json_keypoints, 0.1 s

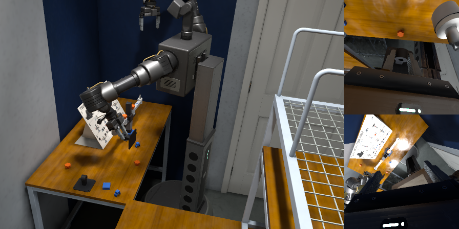R 330 -80 1481, 0 0 -100, -40 -92 0, 110. L 216 370 986, -52 -12 -85, 13 -99 6, 31. Base. Camera -619 1626 2013, 35 -79 -50, -89 -44 7
{"right": {"points": [329.4, -80.1, 1601.3, 355.7, -20.4, 1481.5, 303.3, -139.4, 1481.1]}, "left": {"points": [277.7, 385.4, 1087.3, 219.3, 345.0, 987.2, 212.5, 395.8, 984.0]}, "base": [0.0, 0.0, 0.000]}

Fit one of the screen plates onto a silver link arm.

{"right": {"points": [329.5, -80.7, 1601.1, 355.8, -20.8, 1481.3, 303.4, -139.8, 1480.9]}, "left": {"points": [328.8, 362.2, 1124.8, 264.9, 328.6, 1026.7, 258.5, 369.8, 1025.6]}, "base": [-0.1, 0.0, 0.000]}
